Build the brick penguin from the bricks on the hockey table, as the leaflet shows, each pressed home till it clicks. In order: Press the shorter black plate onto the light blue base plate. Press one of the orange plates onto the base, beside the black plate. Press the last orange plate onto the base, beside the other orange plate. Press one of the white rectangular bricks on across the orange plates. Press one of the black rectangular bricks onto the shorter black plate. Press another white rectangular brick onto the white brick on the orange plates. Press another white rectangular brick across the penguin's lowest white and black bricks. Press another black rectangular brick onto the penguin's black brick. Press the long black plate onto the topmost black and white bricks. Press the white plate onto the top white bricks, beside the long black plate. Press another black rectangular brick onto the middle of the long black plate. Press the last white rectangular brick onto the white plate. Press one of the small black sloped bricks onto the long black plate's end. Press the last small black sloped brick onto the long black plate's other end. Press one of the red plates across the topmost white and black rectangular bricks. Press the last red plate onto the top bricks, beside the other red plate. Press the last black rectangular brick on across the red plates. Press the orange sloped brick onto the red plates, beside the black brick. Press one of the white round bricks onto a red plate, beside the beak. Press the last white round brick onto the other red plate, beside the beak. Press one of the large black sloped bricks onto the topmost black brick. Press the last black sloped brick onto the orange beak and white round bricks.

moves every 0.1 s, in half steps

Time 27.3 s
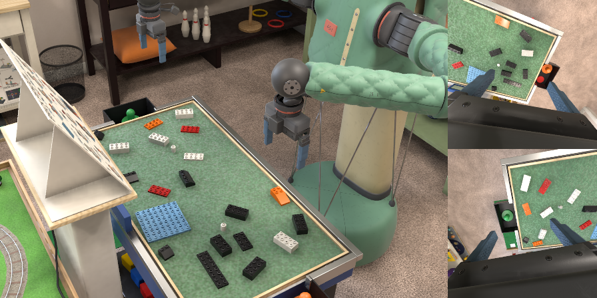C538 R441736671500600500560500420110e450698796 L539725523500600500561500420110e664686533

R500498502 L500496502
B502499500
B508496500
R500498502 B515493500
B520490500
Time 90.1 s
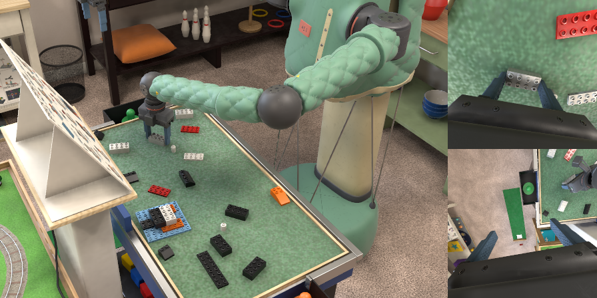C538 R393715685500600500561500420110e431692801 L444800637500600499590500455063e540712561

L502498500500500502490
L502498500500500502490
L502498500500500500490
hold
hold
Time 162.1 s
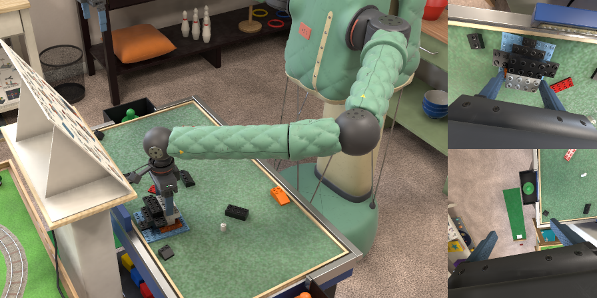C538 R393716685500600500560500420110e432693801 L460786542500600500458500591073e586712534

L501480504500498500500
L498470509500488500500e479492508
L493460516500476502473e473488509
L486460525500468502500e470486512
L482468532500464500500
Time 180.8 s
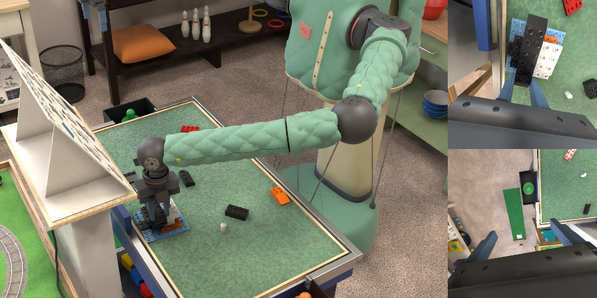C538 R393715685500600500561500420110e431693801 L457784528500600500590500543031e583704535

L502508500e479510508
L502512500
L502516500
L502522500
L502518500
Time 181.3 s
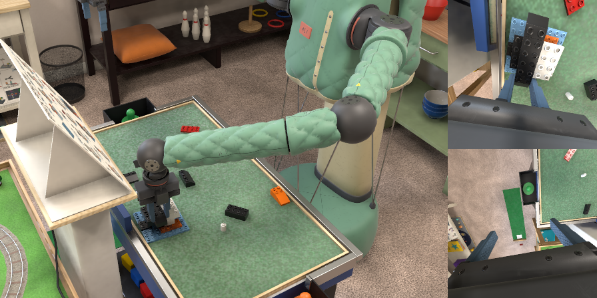C538 R393715685500600500561500420110e431693801 L457785528500600500590500543031e582704535

hold
hold
L502508500
L502500500500500500510
L502498500
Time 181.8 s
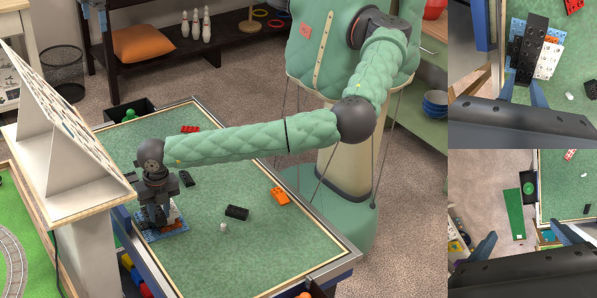C538 R393716684500600500561500420110e431693800 L457785528500600500590500543031e582704535

hold
hold
L504494501
L504486501
L504478501
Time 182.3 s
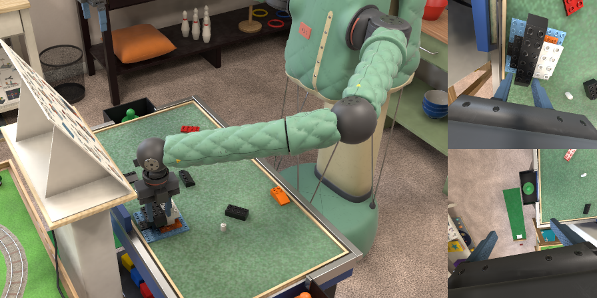C538 R393715685500600500560500420110e431693801 L457784528500600500590500543041e582704535

L502464502
L503452504500502500537e485488507
L500448512500510502500e485484507
L500456524500520502500e483488507
L499476539500528500500
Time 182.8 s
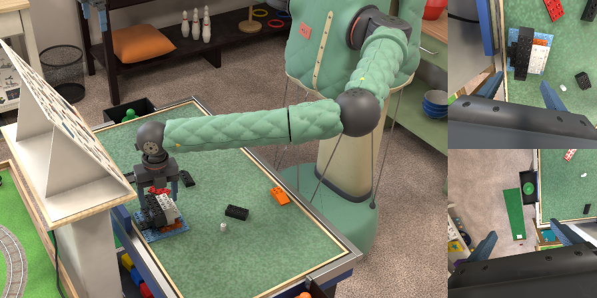C538 R393715685500600500561500420110e431693801 L457773532499600500594501533078e584698535

L497494549500530500500
L494510564500532500500
L493520574500532500500
L493526583500530500500e462518513
L492530589500532500500e458516516
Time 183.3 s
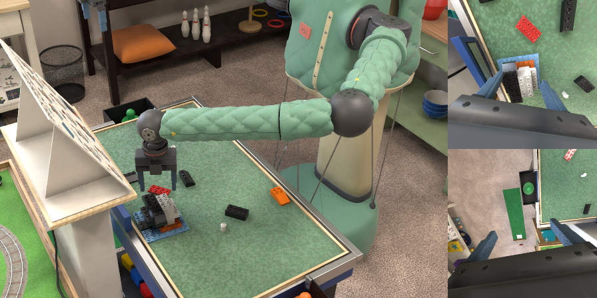C538 R393715684500600500561500420110e431693801 L455778552500600500600500504078e580700537

L492536589500532500500e458524516
L493542581502532500500e458532516
L494540568502532500500e457526518
L496538556500532500500e462526517
L497538541500530500500
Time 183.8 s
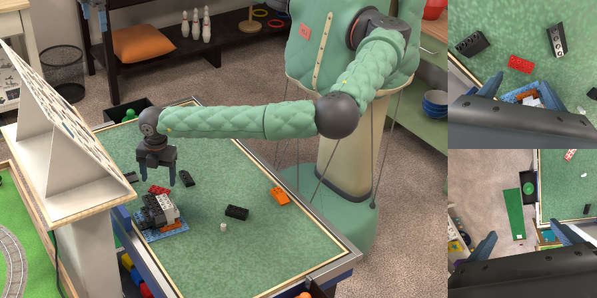C538 R393716684500600500561500420110e431694800 L452790571500600500596500473078e573704540

L498536533500528500500
L501522518500518502500
L503506506
hold
L502496500500500500500
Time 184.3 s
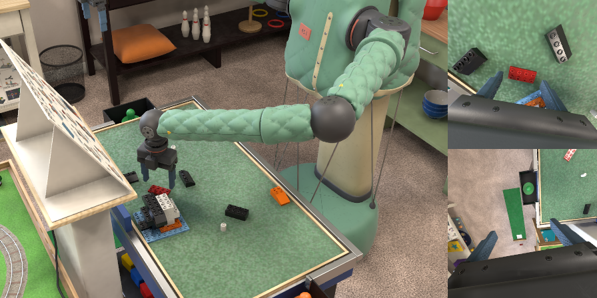C538 R393715685500600500561500420110e431694800 L452794574499600500593500463078e571707540

Re496492491 L502498500e483504507
L502508498500502500500e485508507
L502520498500504500500
L502526498
L502520498
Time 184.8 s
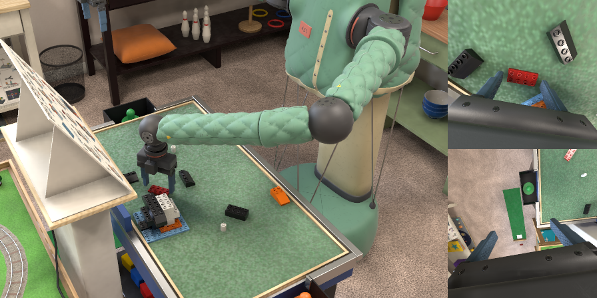C538 R393716685500600500560500420110e432692801 L452799574500600500592500461078e570708541

L502516500
L502512502
L502506502
hold
hold
L502496500500500500460
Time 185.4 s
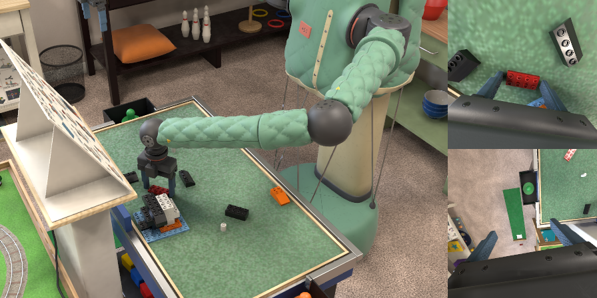C538 R393715685500600500561500420110e432692801 L452801574500600500592500461078e570710541

L502496500500500500460
L502496500500500500460
L502498500500500500460
L502498500500500500490
L504496499500500500490
L504496499500500500490
hold
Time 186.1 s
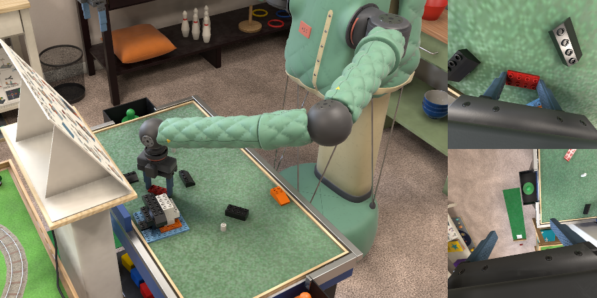C538 R393715685500600500561500420110e432692801 L452801573500600500592500461063e570710541

L502498502
hold
hold
hold
L503486493500496502500
L504470487500490502500
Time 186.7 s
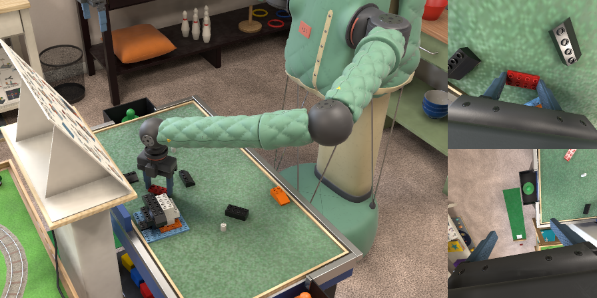C538 R393716685500600500561500420110e432692801 L452800573500600500593500463063e570710541

L506448479500480500500e502484500
Re494508487 L508430468500470500500e506470501
L509414451500466500500e513468495
L513412441502466500500e513470495
L514422432500466500500
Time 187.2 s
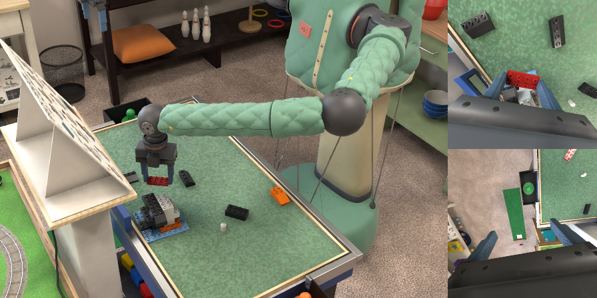C538 R393716685500600500561500420110e431692801 L454780561500600500600500491063e576700538

L516436424500464500500
L516454424500466500500
L513472428500466500500
L513490437500464500500e496502501
L511506451500466500500
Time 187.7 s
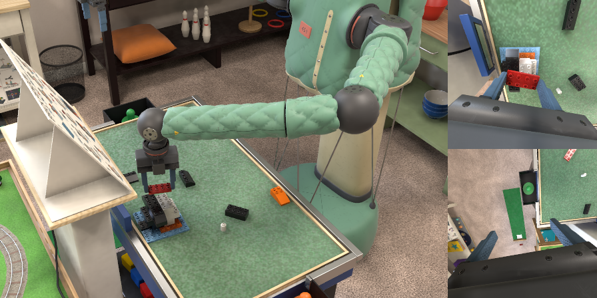C538 R393715684500600500561500420110e431693801 L457772542500600501597500525063e583696536

L509516462498466500500
L507526474498470500500
L505528483500482500500
L504526491500492500500
L504520499
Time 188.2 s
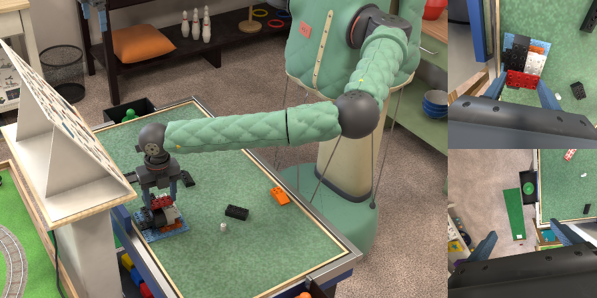C538 R393716684500600500561500420110e431693801 L458779536500600500591500542063e583700535

L502512502
hold
hold
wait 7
L502500500
L502504502
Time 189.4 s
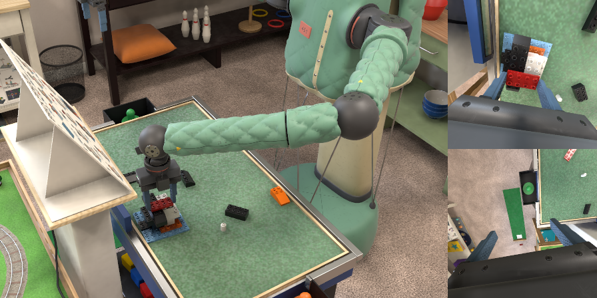C538 R393715685500600500561500420110e431693801 L458781537500600500591500542063e583701535

L504508501
L502512500
L502518500
L504524499e483514507
Le481516506
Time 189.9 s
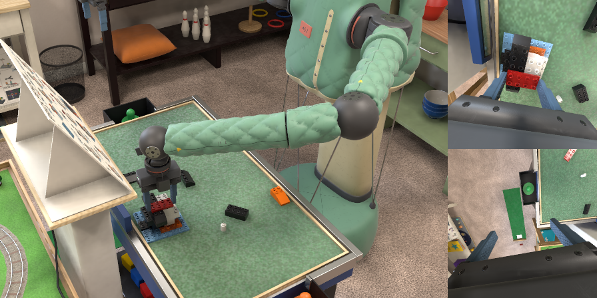C538 R393715685500600500561500420110e431693801 L458782537499600500591501542063e583701535

L502520500
hold
hold
hold
hold
L504508499
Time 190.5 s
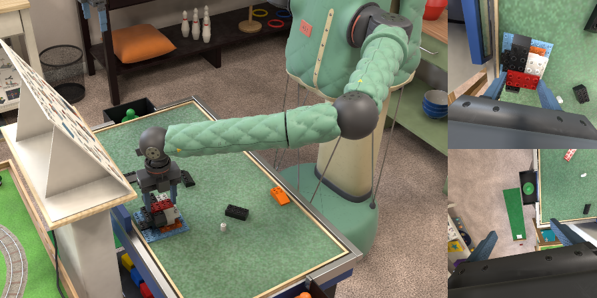C538 R393716685500600500561500420110e431692801 L458782537500600500591500542063e582701535

L504500499500500500510
hold
hold
hold
L504490501
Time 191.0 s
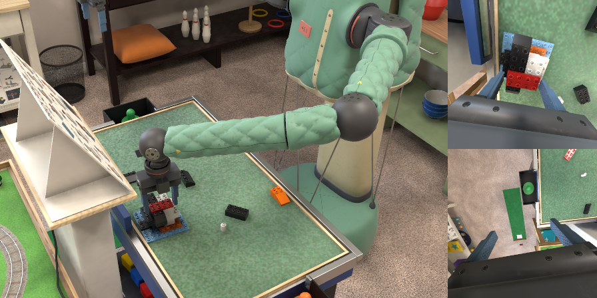C538 R392716684500600500560500420110e431692801 L458783537500600500591500542073e583701535

L504486501
L502482502
L503476506500502500500
L505470513
L505472528500506500500e483494507
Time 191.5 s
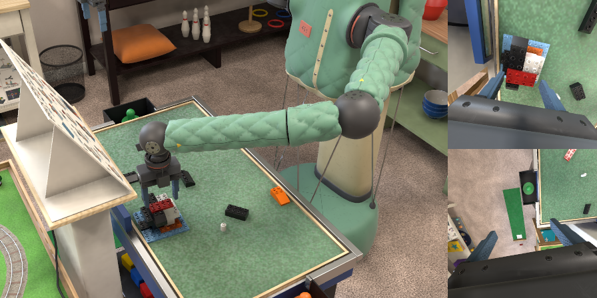C538 R393716684500600500561500420110e431692801 L458779538500600500591500542073e584699535

L506480544500510500504e483496507
L509492561502512500500e485498507
L511502571502512500500
L512510587500512500500
L512512597500510500500
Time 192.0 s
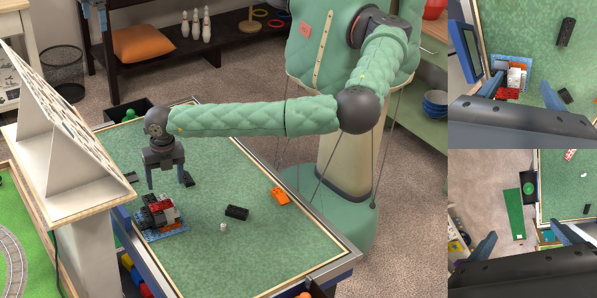C538 R393715685500600500561500420110e431693801 L460777553500600500594500533077e583697535

L514512607500512500500
L515512605500512500500e470506512
L516512609502510500500e464504515
L514512609502510500500e462508515
L514512609500512500500e457510518
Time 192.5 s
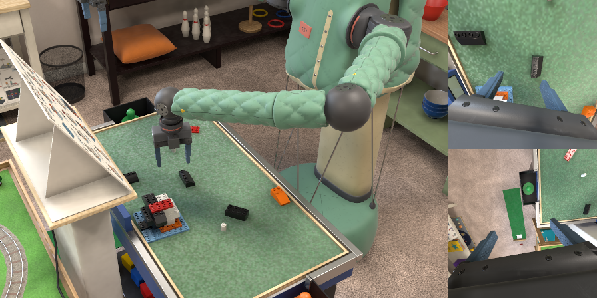C538 R393716685500600500561500420110e431692801 L463781582500600500597500523077e578697538

L513512605500512500500e453510521
L513512605502512500500e449514524
L514512609502512500500e446514526
L515510605500510500500e446510528
L514512609500512500500e443512531
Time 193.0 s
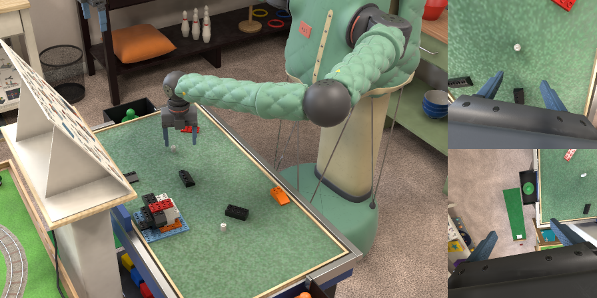C538 R393715685500600500561500420110e431693801 L466785615500600500599500511077e566697544

L513512605500512502500e441518533
L514512607502512500500e438514538
L515514601502512500500
L513516591500510500500
L512514577500510500500
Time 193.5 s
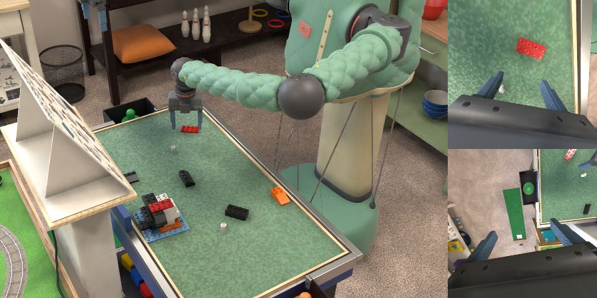C538 R393716685500600500561500420110e431693801 L469789641500600500600500501077e551699553

L510514565502512500500
L507516550502512502500
L507518537500510502500
L506510519500506500500
hold
